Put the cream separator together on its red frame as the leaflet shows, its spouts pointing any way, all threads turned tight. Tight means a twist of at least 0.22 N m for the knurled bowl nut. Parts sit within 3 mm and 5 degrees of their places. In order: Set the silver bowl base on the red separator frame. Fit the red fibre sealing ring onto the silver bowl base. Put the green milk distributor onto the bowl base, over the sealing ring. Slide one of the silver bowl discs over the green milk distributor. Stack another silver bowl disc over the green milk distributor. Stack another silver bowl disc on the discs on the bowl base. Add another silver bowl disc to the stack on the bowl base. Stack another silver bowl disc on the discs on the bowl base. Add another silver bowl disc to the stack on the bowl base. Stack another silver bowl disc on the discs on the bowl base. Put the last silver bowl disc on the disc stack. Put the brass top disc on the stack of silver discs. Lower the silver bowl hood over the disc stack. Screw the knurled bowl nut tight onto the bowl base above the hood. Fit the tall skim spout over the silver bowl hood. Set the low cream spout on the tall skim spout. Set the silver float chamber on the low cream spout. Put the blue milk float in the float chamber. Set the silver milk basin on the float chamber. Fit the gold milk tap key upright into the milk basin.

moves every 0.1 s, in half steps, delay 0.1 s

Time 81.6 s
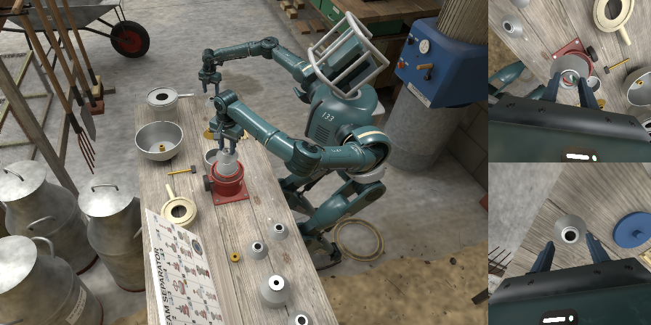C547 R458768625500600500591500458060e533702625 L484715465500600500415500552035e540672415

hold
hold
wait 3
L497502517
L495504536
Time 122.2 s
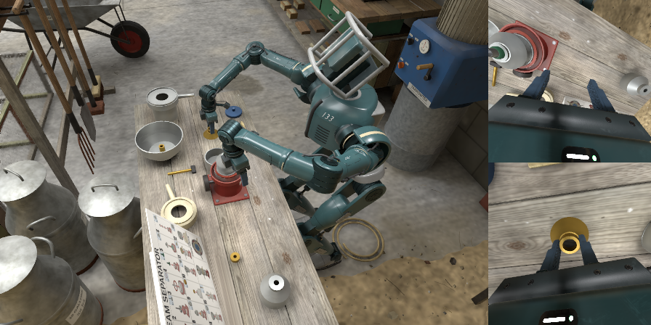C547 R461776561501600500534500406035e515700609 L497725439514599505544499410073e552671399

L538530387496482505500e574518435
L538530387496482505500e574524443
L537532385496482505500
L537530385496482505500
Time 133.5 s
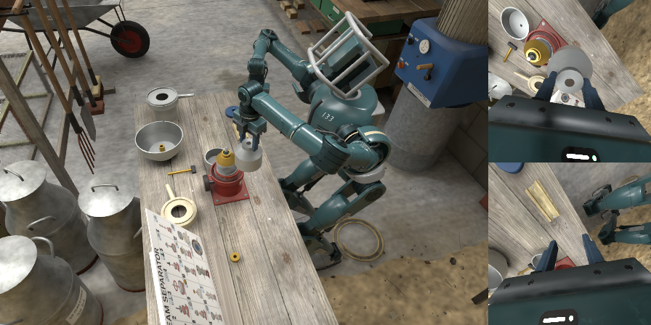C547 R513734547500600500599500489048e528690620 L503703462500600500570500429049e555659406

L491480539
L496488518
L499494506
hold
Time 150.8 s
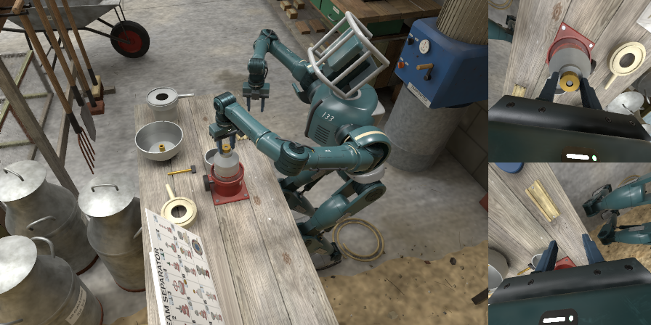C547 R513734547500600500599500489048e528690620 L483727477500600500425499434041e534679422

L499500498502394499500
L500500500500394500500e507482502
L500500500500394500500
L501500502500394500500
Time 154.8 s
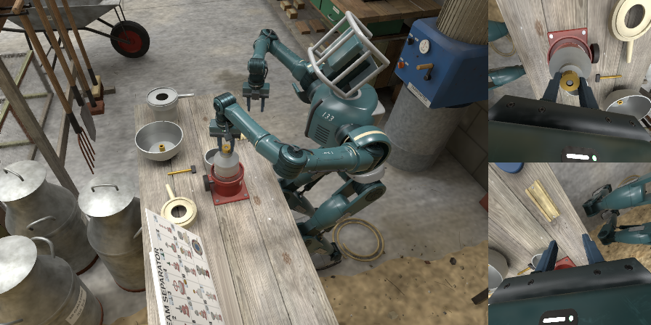C547 R513734547500600500599500489048e528690620 L483727477500600500401500512033e532682421

L498500497498540501500
L499500498498564501500
L499500498498590501500
L499500498498604501500
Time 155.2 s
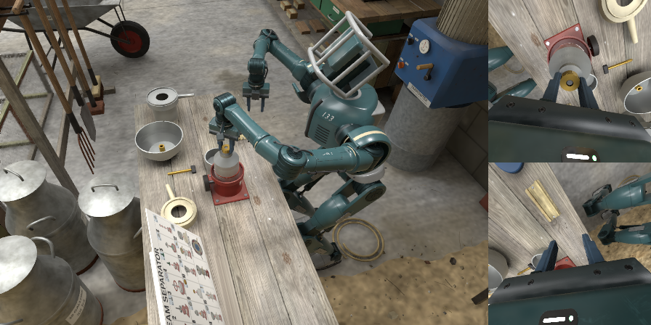C547 R513734547500600500599500489048e528690620 L483727477500600500411500546033e532683421

L499500498498608501500e500502500
L499500498498608501500
L499500498498608501500
L499500498498608501500
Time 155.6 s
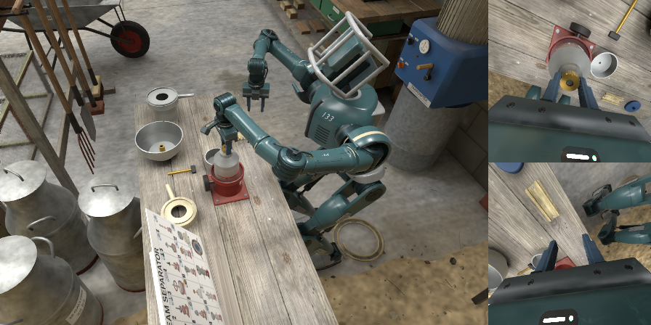C547 R513734547500600500599500489048e528690620 L483727477500600500479500598033e532685421

L499500498498604501500
L499500498498594501500
L497500500498578501500
L497500500498546501500
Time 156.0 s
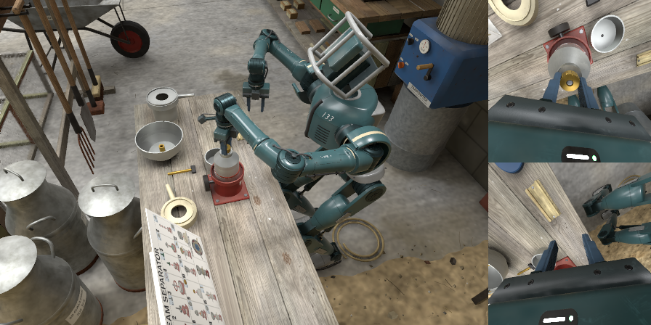C547 R513734547500600500599500489048e528690620 L483727477500600501543499590033e531687421

L497500500498516501500
hold
hold
L499500498498468501510
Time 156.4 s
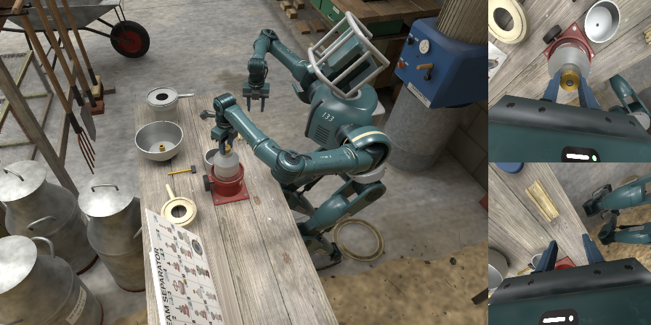C547 R513734547500600500599500489048e528690620 L483727477500600501561499579033e531688421

L499500498498434501508
L498500501500412500500
L500500503500400500500
L500500500500394500500
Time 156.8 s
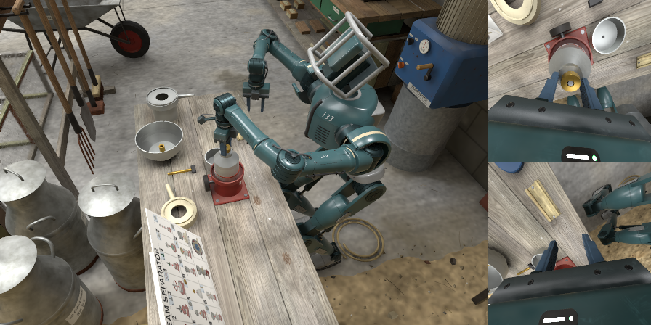C547 R513734547500600500599500489048e528690620 L483727477500600500515500599041e531686422

L500500500501392502500e503484500
L500500500501392502500
L500498500501392502500
L500500500502392499500
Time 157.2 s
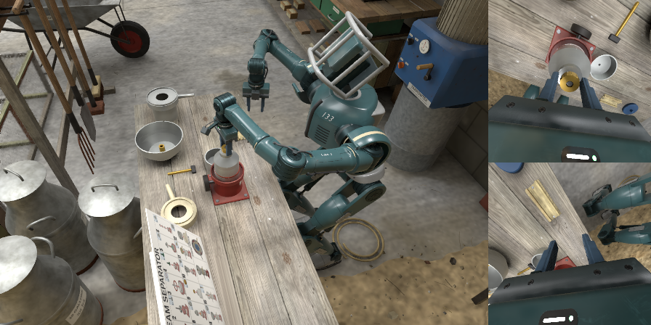C547 R513734547500600500599500489048e528690620 L483727477500600500448500586041e532684422

L500500500502394499500
L500500500501394502500
L500500500501392502500
L500500500503392500500
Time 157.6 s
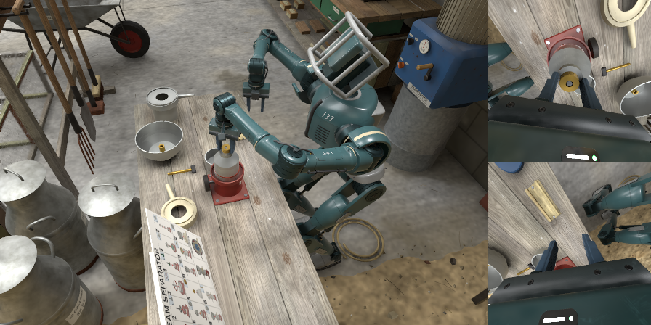C547 R513734547500600500599500489048e528690620 L483727477500600499401500513041e533682422

L500500500502392499500
L500500500500392500500e504482505
L500500500500392500500
L500500500501392502500
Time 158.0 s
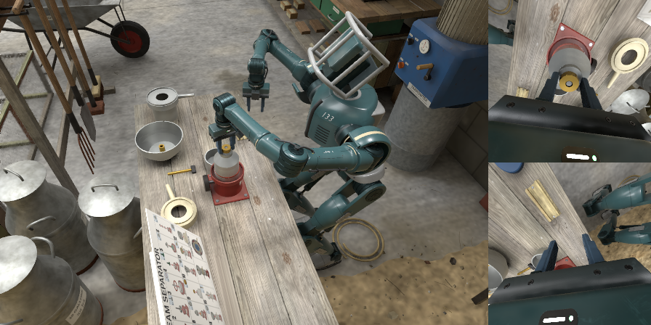C547 R513734547500600500599500489048e528690620 L483727477500600499416500446041e533680422

L500500500501392502500
L500500500503394500500
L500500500502394499500
L500500500502392499500
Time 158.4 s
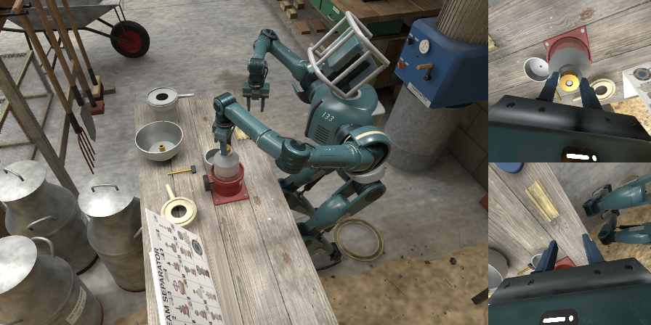C547 R513734547500600500599500489048e528690620 L483727477500600500489500401041e534677422

L501500502500392500500e508480504
L500500500500392500500
L500500500500394500500
L500500500501394502500
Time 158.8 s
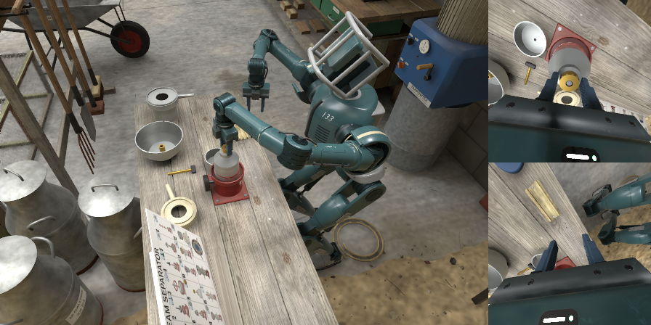C547 R513734547500600500599500489048e528690620 L483727477500600500556500417041e535674423

L500500500501392502500
L500498500502392499500
L500500500502394499500
L500500500500406500500
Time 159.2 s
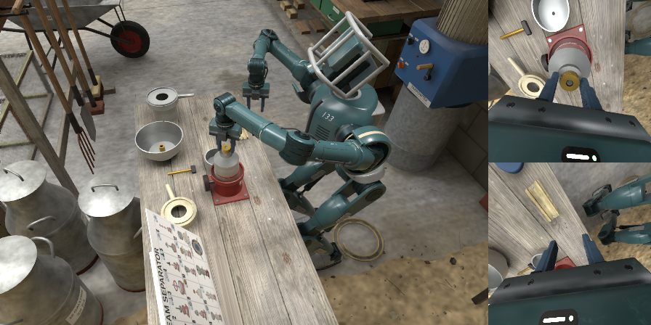C547 R513734547500600500599500489048e528690620 L483727477500600500600500492041e537669424

L500500500500428500481
L500500500500486500500
L500500500500546500500e500502497
L500500500500584500500
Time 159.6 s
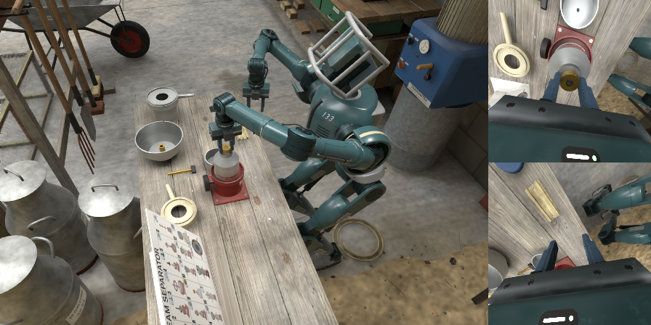C547 R513734547500600500599500489048e528690620 L483727477500600500598500522033e537668425

L500500500500600500500
L500500500500606500500
L500500500498608501500
L500500500498608501500
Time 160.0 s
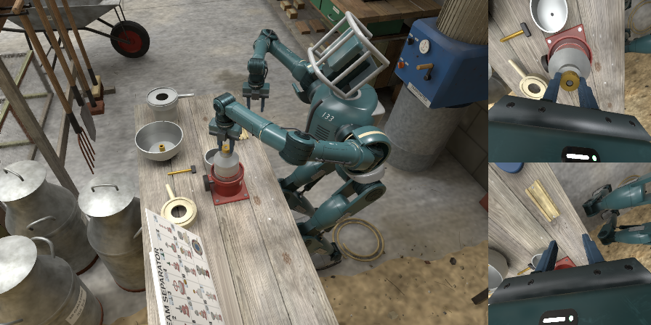C547 R513734547500600500599500489048e528690620 L483727477500600500587500451033e536672423

L500500500499608498500
L500500500499608498500
L500500500498608501500
L502500499498608501500
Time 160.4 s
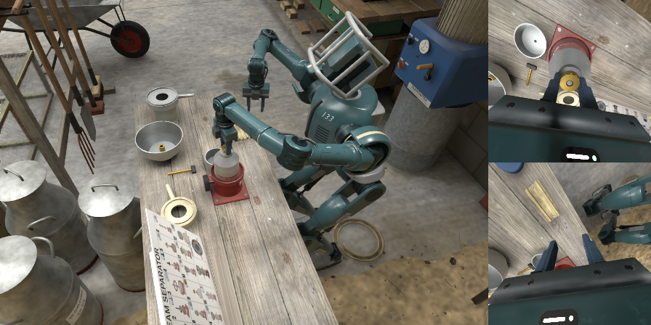C547 R513734547500600500599500489048e528690620 L483727477500600500526500403033e534676422

L502500499497608500500
L500500497497608500500
L500500497497608500500e497508500
L500500497497606500500
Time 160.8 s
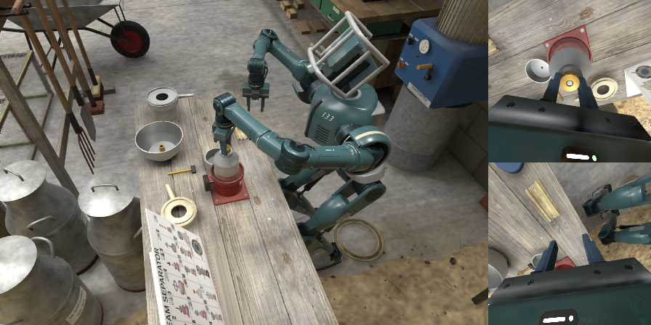C547 R513734547500600500599500489048e528690620 L483727477500600500448500414033e533679422

L499500498498606501500
L499500498498608501500
L499500498498608501500
L499500498498608501500
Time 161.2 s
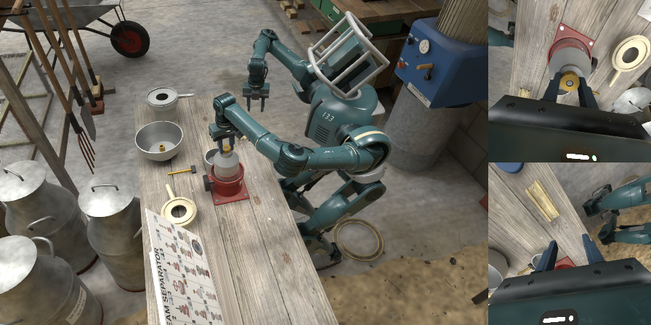C547 R513734547500600500599500489048e528690620 L483728477500600500403500477033e533682422

L499500498498608501500
L499500498498608501500
L499500498498606501500
L499500498498606501500
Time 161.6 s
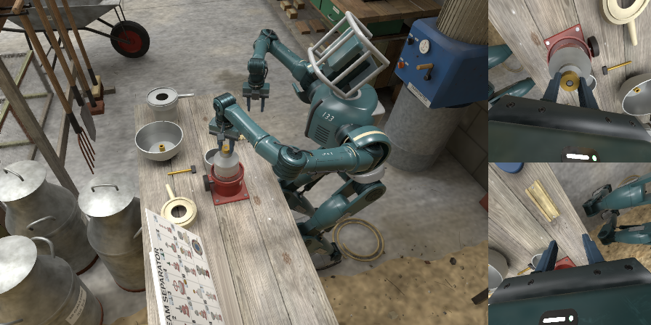C547 R513734547500600500599500489048e528690620 L483728477500600500411500545033e532684421

L499500498498608501500
L500500500497608500500e500502500
L500500500497608500500
L500500500497608500500
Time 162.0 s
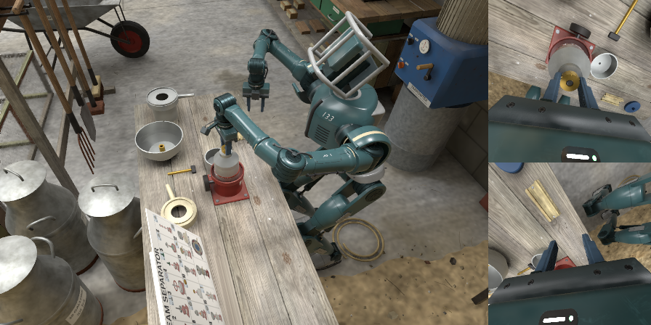C547 R513733547500600500599500489048e528690620 L483728477500600500479500598033e532686421

L499500498498606501500
L499500498498594501500
L499500498498578501500
L499500498497546500500
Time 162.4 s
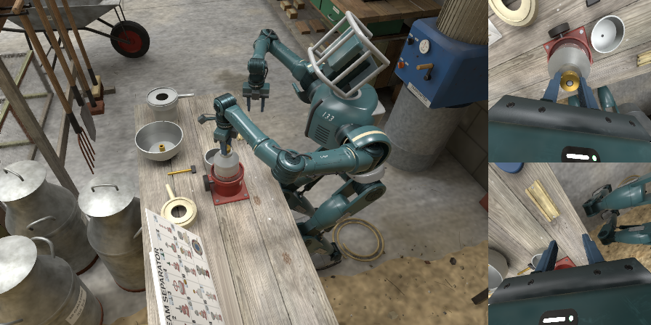C547 R513734547500600500599500489048e528690620 L483728477500600501549499587033e531688421

hold
L499500498498502501500
hold
hold
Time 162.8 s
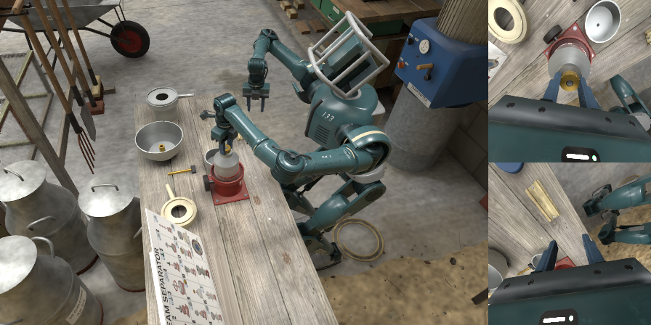C547 R513734547500600500599500489048e528690620 L483728477500600500561500579033e531688421

L497500500500468500510
L497500500500436500509
L500500500500412503500
L501500502501398502500
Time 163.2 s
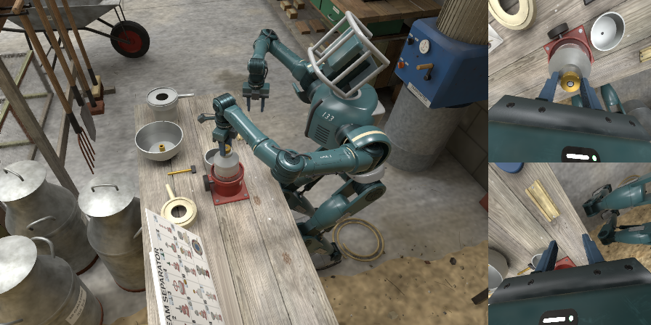C547 R513734547500600500599500489048e528690620 L483728477500600500534500594042e531687421

L500500500500392500500
L500500500502392499500e502484503
L501500502503394500500
L500500500501392502500
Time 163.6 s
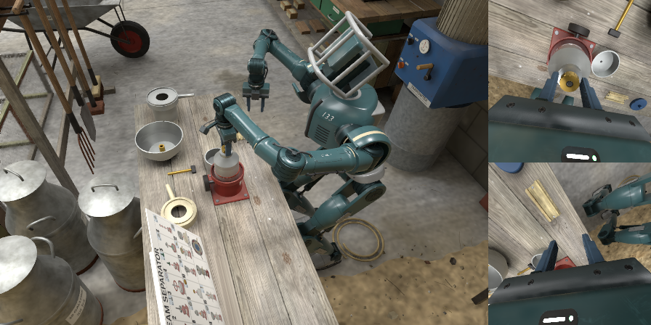C547 R513734547500600500599500489048e528690620 L483728477500600500457500590042e532685422

L500500500500392500500
L500500500502394499500
L500500500503392500500
L500500500501392502500
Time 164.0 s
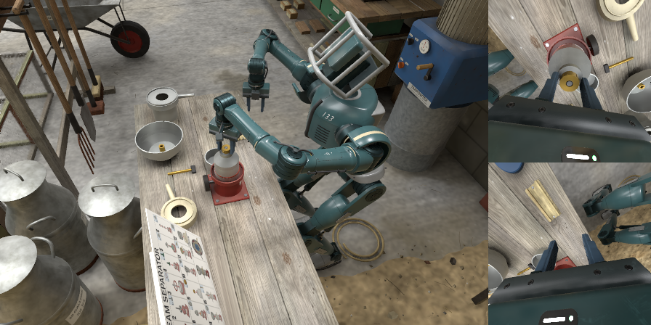C547 R513734547500600500599500489048e528690620 L483728477500600500403500523042e532683421

L500500500500394500500
L500500500502394499500
L500500500502392499500
L500500500501392502500e506482501
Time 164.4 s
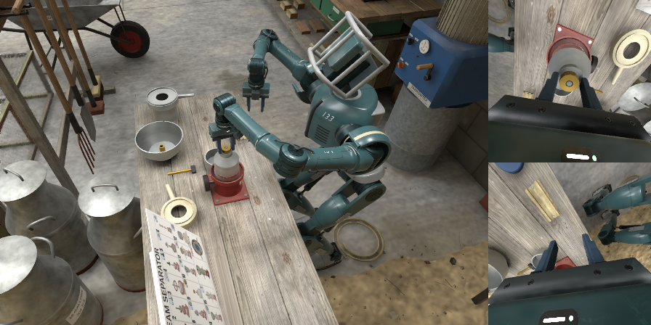C547 R513734547500600500599500489048e528690620 L483728477500600500411500455042e533681422

L500500500501392502500
L500498500500392500500
L500500500502392499500
L501500502503392500500
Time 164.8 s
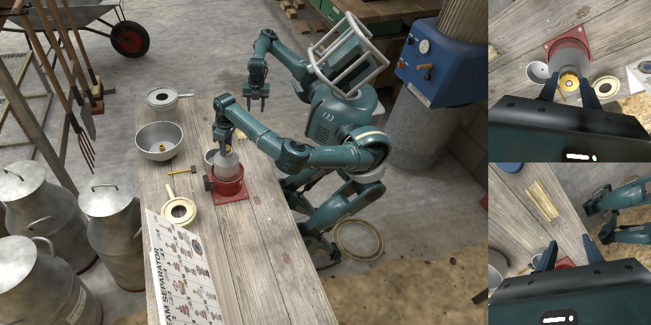C547 R513734547500600500599500489048e528690620 L483728477500600500470500405042e534678422

L502500499500392500500
L500500500500394500500
L498500501500394500500
L500500500503392500500e508480504
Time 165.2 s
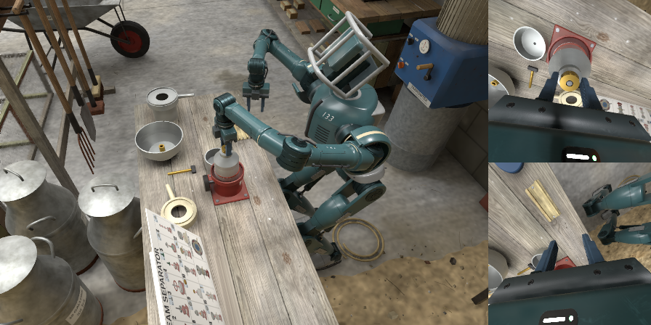C547 R513734547500600500599500489048e528690620 L483728477500600500547500412042e535675423

L500500500501392502500
L500498500500392500500
L500500500502392499500
L500500500502396499500
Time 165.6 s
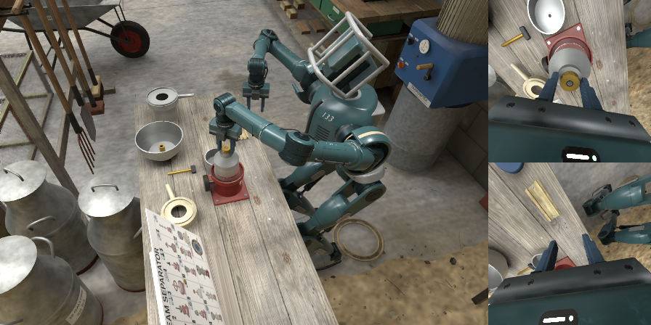C547 R513734547500600500599500489048e528690620 L483728477500600500598500482042e536671424

L500500500500406500500
L500500500500428500481
L500500500500486500500
L500500500500544500500
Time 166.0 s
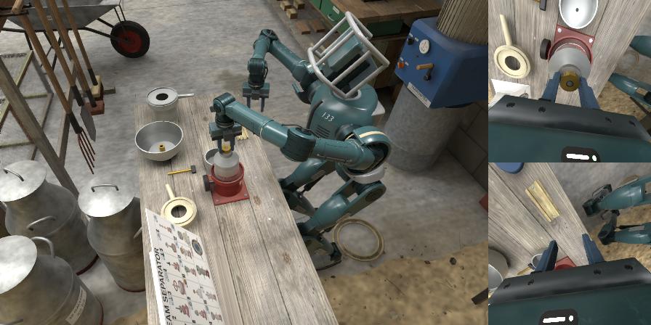C547 R513734547500600500599500489048e528690620 L483728477500600500596500527032e537668425

L499500498500584500500
L499500498500602500500
L499500498498606501500
L499500498498608501500
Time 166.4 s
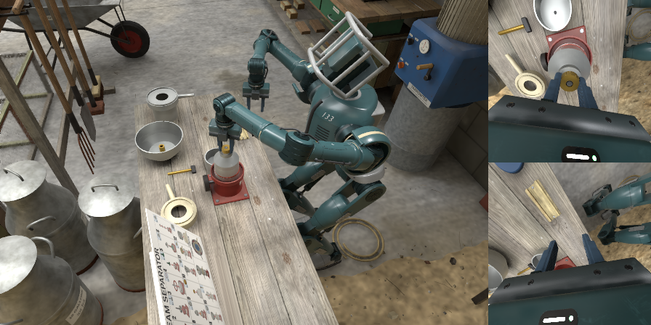C547 R513734547500600500599500489048e528690620 L483728477500600500591500460031e536672424

L499500498498608501500
L499500498498608501500
L499500498498608501500e496510495
L499500498498606501500
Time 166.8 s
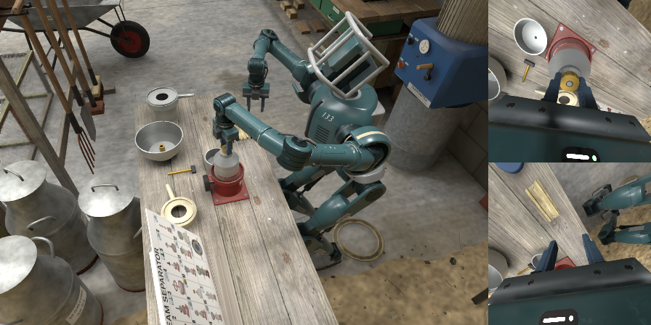C547 R513734547500600500599500489048e528690620 L483728477500600500544500410031e535675423

L499500498498606501500
L499500498497608500500
L499500498497608500500
L499500498498608501500
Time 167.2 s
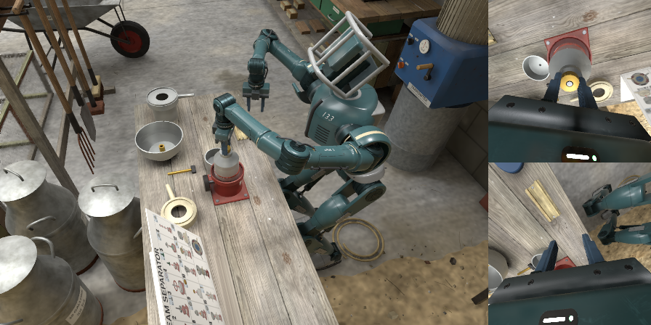C547 R513734547500600500599500489048e528690620 L483728477500600500467500406031e534678422

L500500500498608501500
L500500500497608500500
L499500498497608500500
L500500500498608501500
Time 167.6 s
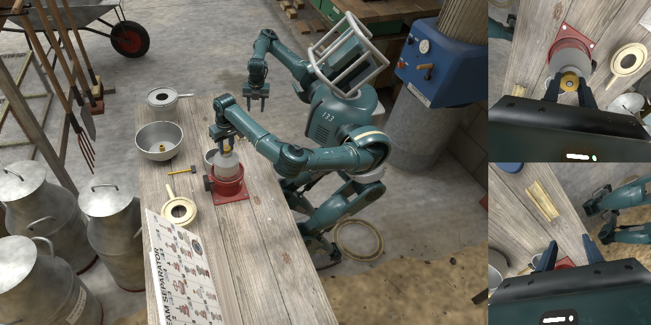C547 R513734547500600500599500489048e528690620 L483728477501600500409501458031e533681421

L500500500498608501500e498502501
L500500500497608502500
L500500500497608502500
L499500498498608501500
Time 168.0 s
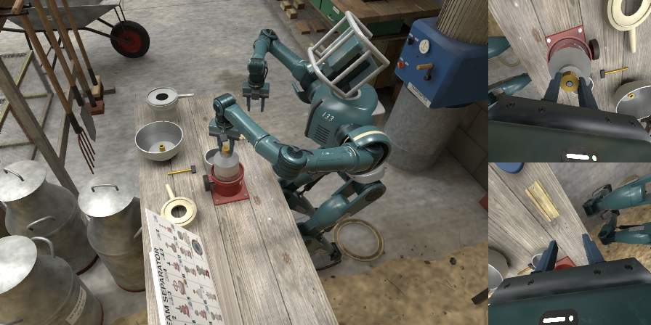C547 R513734547500600500599500489048e528690620 L483728477500600500406500535031e532683421

L499500498498608501500
L500500500498608501500
L500500500498608501500
L500500500498608501500
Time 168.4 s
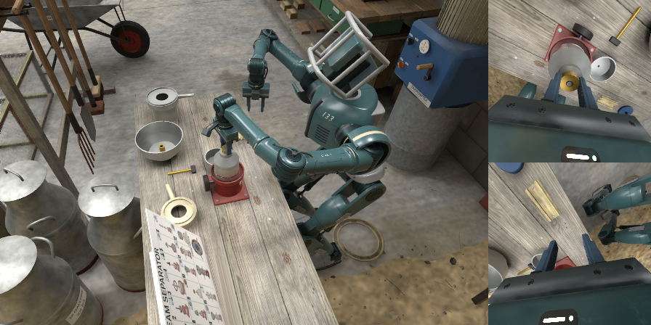C547 R513734547500600500599500489048e528690620 L483728477500600500469500595031e532686421

L500500500498608501500
L500500500498606501500
L499500498498594501500
L499500498498578501500
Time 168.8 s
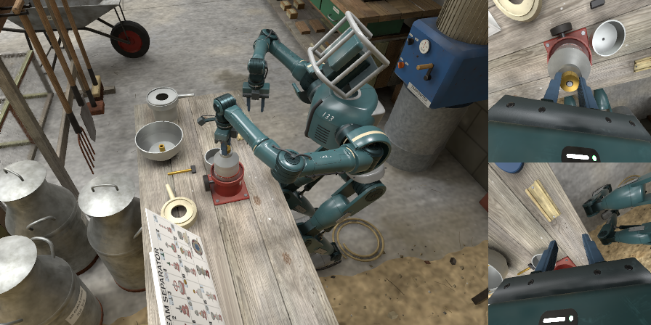C547 R513734547500600500599500489048e528690620 L483728477500600500536500593031e531687421

L499500498498546501500
hold
hold
hold
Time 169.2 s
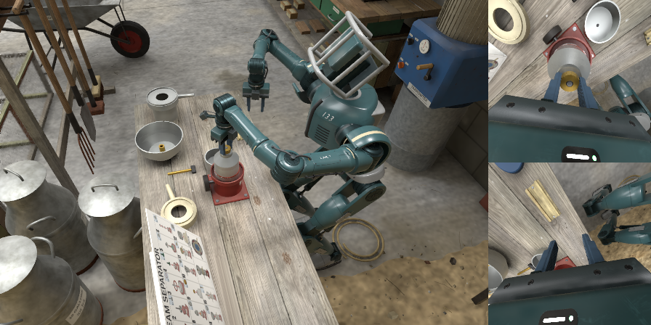C547 R513734547500600500599500489048e528690620 L483728477500600501561499579031e531688421

L499500498498468501510
L499500498498434501500
L500500500500410500500
L501500502500398500500e504486499
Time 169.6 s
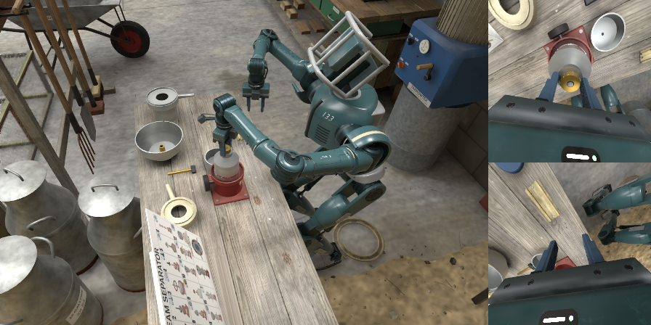C547 R513734547500600500599500489048e528690620 L483728477500600500524500597041e531687421

L500500500500392500500
L500498500501390502500
L500500500501388502500
L500500500503390500500
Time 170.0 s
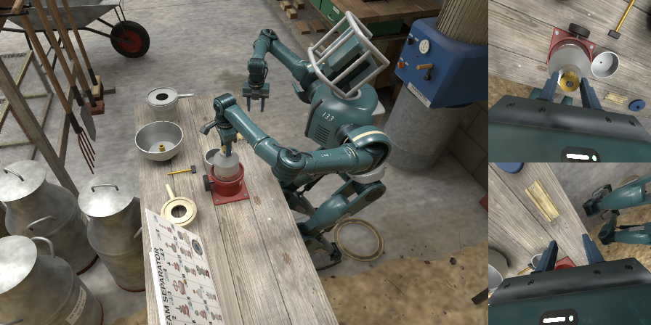C547 R513734547500600500599500489048e528690620 L483728477499600499446500584041e532685421

L501500502502390499500
L500500500502390499500
L500500500500390500500
L500500500501390502500
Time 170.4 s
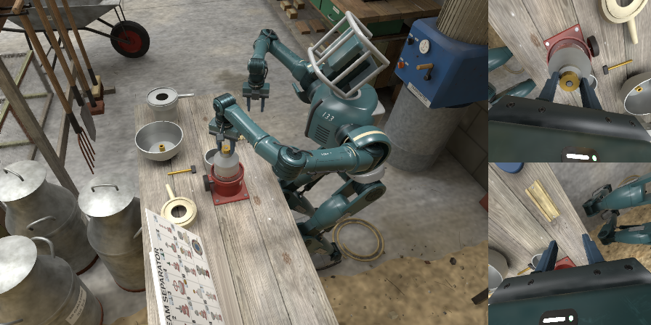C547 R513734547500600500599500489048e528690620 L483728477500600499402500519041e532683422

L500500500501390502500e506482501
L500500500503390500500
L500500500502390499500
L500500500500390500500
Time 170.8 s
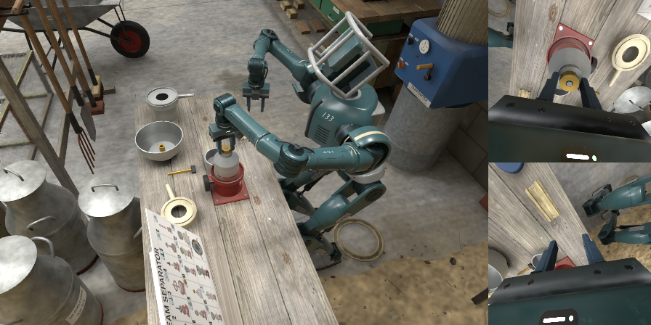C547 R513734547500600500599500489048e528690620 L483728477500600500419500441041e533680422

L500500500500390500500
L500500500501390502500
L500500500501390502500
L500498500502390499500
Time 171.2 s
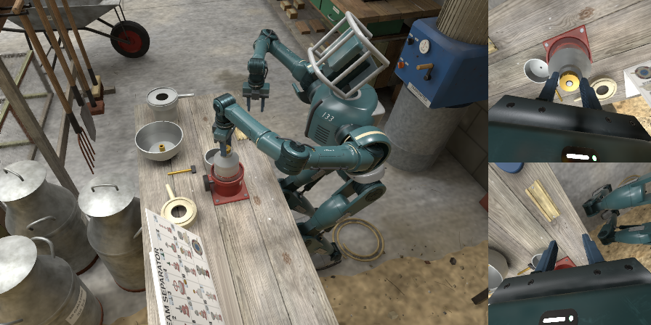C547 R513734547500600500599500489048e528690620 L483728477500600500477500403041e534678422

L500500500502390499500
L500500500501390502500
L500500500501390502500e508478504
L500500500502392499500
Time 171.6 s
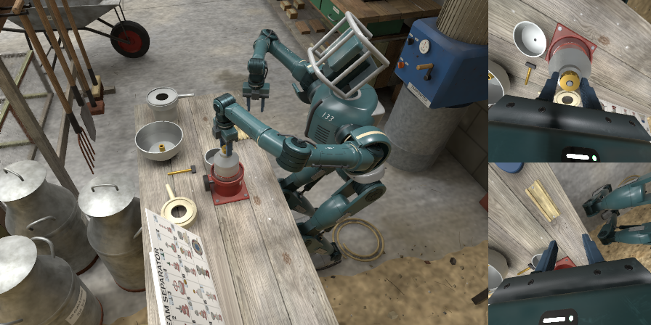C547 R513734547500600500599500489048e528690620 L483728477500600500564500423041e535674423

L500500500502402499500
L500500500500426500481
L500500500500486500500
L500500500500546500500
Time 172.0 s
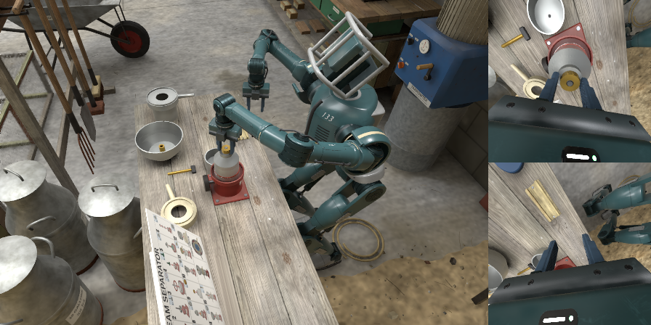C547 R513734547500600500599500489048e528690620 L483728477500600500592500460034e536672424

L500500500500584500500
L500500500498602501500
L500500500498610501500
L500500500500612500500
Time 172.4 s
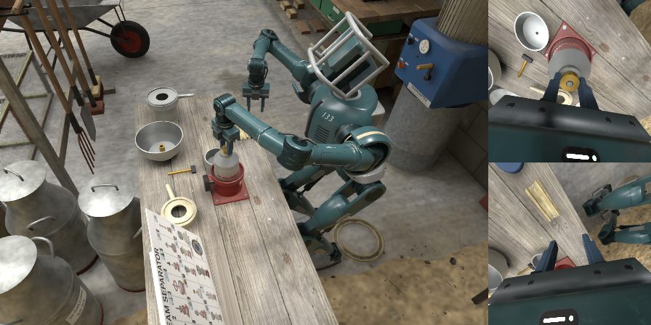C547 R513734547500600500599500489048e528690620 L483728477500600500553500415033e535675423

L500500500499610498500
L500500500497610500500
L500500500498610501500
L500502500498610501500e498508497
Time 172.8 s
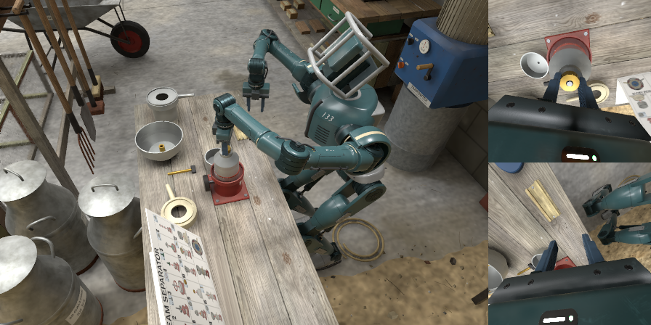C547 R513734547500600500599500489048e528690620 L483728477500600500465500406033e533679422

L500502500497610500500
L499500498497610500500
L499500498497610500500
L499500498498606501500
